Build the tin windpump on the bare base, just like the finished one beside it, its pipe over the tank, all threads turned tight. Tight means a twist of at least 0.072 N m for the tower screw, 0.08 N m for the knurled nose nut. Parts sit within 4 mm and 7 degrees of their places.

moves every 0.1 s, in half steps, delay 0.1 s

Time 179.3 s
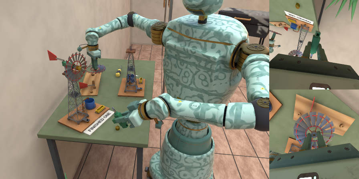C530 R438641560499600499434500575021e497571601 L485627422422547541456505410021e594590370

R549454407498452498500 L501460579515504545500
R550454409500450498500e483504491 L513456588515502541500
R552454412500448498500e476510486 L525454592518500540500
R552452412498448498500 L532456587517500533500
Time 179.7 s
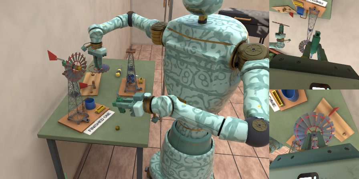C530 R448631541498600500412499548021e494571599 L487619439413518546453501412021e599614378

R551452413499448496500 L533460577514500527500
R551452413501446496500 L529470558509500516500
R551450413500444498500 L518480536507500509500
R550448411500442498500 L509490518
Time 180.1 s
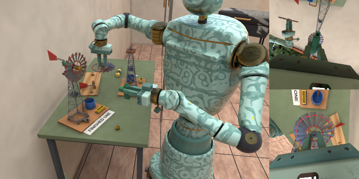C530 R459620524499600500401499511021e485572592 L493612451412503547453502412021e602629389

R548448411500440498500
R546448409500438498500
R542446408499438496500e434496413
R538444407501440496500
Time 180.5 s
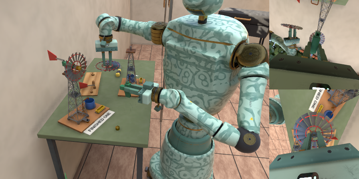C530 R468609506499600500406499467021e471574576 L493612452412502547453502412021e602629389

R532444408500440498500
R527444405500440500500
R520444406500442500500
R512444405500448500500
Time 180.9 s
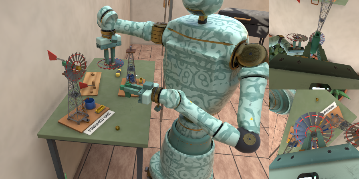C530 R474597486500600501428500430021e462567553 L493612452412502547453502412021e602629389

R508446404498452500500
R501454409498462500500
R498468418498474500500
R496490440498486500500
